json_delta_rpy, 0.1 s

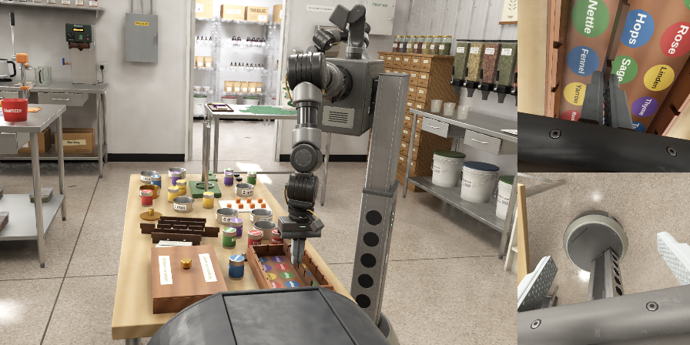R 319 -379 383, 0 0 -100, -48 -88 0, 110. L -9 727 55, 0 0 -100, 81 59 0, 4. Base. Camera -357 1881 625, 37 -89 -26, -92 -40 6

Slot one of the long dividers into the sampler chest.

{"left": {"position": {"x": -0.5, "y": -0.6, "z": -0.8}, "grip": 0.00}}
